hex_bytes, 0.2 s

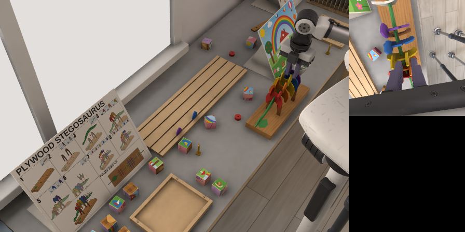R 417 1026 1099, 0 100 0, 79 0 -62, 18. Base. Camera 1232, -1 75 66, 100 1 0

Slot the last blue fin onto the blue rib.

7046FF75E800800800D6A800800800
